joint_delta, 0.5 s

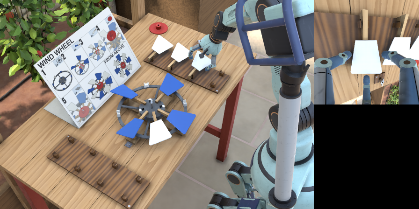R joints 31 9 118 31 28 -25, 413 -211 49, 34 -3 -94, 80 -51 31, 82, tips 0 -49 147, 42 25 147, -42 24 147. Torso joints 172. Base. Camera -113 916 1157, 37 -54 -75, -84 -55 -2

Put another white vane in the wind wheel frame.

R497504501503495498475t500508500i493495500m506496500
